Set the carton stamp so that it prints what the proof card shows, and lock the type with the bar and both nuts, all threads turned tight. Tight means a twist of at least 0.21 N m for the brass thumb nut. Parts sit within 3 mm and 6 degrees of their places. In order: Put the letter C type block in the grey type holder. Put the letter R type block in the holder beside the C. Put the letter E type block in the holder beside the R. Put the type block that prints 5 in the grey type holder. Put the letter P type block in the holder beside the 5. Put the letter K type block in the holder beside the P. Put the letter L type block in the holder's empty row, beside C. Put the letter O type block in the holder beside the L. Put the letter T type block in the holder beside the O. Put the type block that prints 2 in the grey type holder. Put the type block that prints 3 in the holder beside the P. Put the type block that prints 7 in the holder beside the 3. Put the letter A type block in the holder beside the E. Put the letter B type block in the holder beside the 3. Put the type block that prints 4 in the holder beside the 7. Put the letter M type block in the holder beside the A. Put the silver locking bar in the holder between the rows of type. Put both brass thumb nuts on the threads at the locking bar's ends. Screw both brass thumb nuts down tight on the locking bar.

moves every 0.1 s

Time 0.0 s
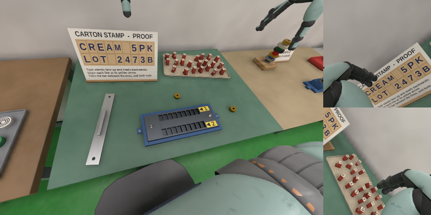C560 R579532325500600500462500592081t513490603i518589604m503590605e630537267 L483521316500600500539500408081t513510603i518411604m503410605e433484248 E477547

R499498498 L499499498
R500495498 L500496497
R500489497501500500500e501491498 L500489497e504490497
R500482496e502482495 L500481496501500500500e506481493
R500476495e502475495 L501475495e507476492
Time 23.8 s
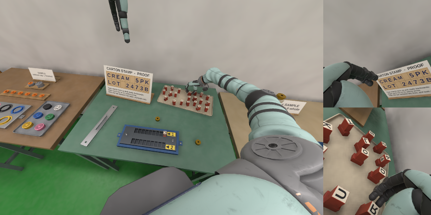C552 R556636395500600500418500557026t513520604i520559605m505559605e594574315 L475528334500600500540500408081t513510603i520411604m505411605e433489257 E477547

hold
Rt500504500i500496500m501496500
hold
Rt500504500i500496500m500496500
Rt500503500i500496500m500496500
Rt500503500i500496500m500496500
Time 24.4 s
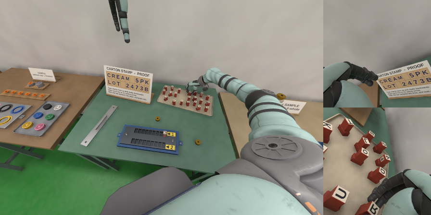C552 R556636395500600500418500557016t513524604i520553605m506553605e594574315 L475528334500600500540500408081t513510603i520411604m505411605e433489257 E477547

Rt500501500i500496500m500496500
Ri499500500m499500500
Rt500507498i499498499m500498499
Rt501513496i499495498m500495497
Rt501516495i499493498m500493497
R499491498
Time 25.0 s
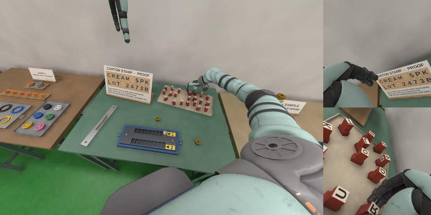C552 R556636395500600500418500557013t513526604i520552605m506552605e594574315 L475528334500600500540500408081t513510603i520411604m505411605e433489257 E477547

R499479498i499493498
R496468494499496500500m499493497
R489461485498489500500
R480465472496480500500
R472475459494472500500
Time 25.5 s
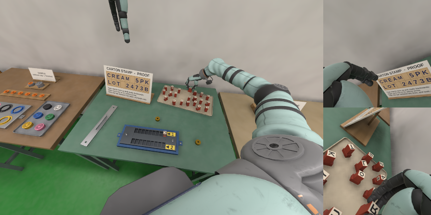C552 R551621388501600497410502543013t513526604i520552605m505552605e598567314 L475528334500600500540500408081t513510603i520411604m505411605e433489257 E477547

R466485451493467499500
R464490448493463497500
R463492447492460496500
R463494447492459495500e479498515
R463494446493458494500
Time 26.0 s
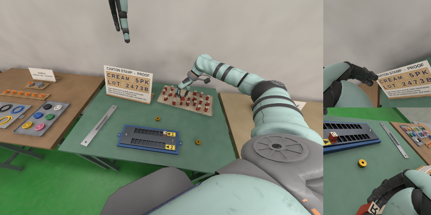C552 R535616364511599489402509483013t513526604i520552605m505552605e594565317 L475528334500600500540500408081t513510603i520411604m505411605e433489257 E477547

R462494445494457493500
R462495445495457493500
R462496445497458493500
R462497445498461492500
R463498445499463492500
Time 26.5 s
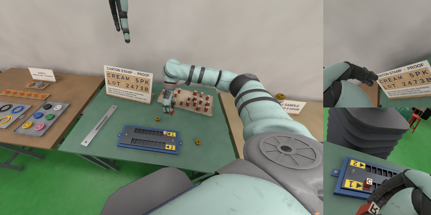C552 R514614332532595501451517414013t513526604i520552605m505552605e576565326 L475528334499600500540500408081t513510603i520411604m505411605e433489257 E477547

R465503447500467494500
R469510451501472495500
R477517463501480497500
R488523480500490499500
R497520493500497500500
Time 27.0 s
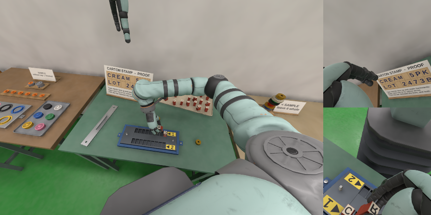C552 R501622312536592518495521402013t513526604i520552605m505552605e556571329 L475528334500600500540500408081t513510603i520411604m505411605e434489257 E477547

R500509498
hold
hold
hold
R501505500498499499500
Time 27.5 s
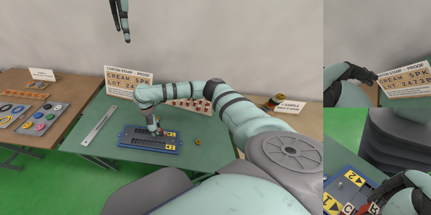C552 R501624311535592518495521402013t513526604i520552605m505552605e555572328 L475528334500600500540500408081t513510603i520411604m505411605e434489257 E477547

R503512501496497498500
R503513501
R502510500
R501506499500500500500
R500503499
